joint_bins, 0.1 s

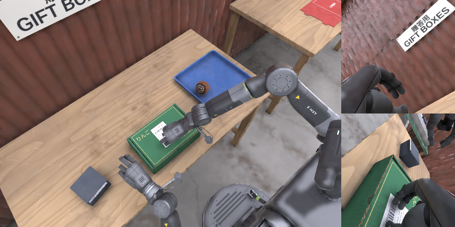R joints 121 -8 -136 80 -50 8 152, 528 161 901, 38 2 -93, 7 100 5, 30, tips 18 24 125, 24 69 125, 6 69 125, -10 40 66, -21 39 59. L joints 2 45 7 127 -6 -37 49, 522 382 1005, 84 12 -53, -52 -7 -85, 18, tips 15 -30 124, 24 -63 125, 6 -63 125, -10 -40 66, -22 -39 60. Torso joints 247. Camera 177 418 1855, 41 -31 -86, -64 -77 -2

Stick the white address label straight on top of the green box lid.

121 131 136 119 123 137 124 83 128 128 128 128 128 128 128 128 128 128 128 128 128 128 128 128 129 128 129 129 127 128 48 128 128 128 128 128 128 128 128 128 128 128 128 128 128 128 127
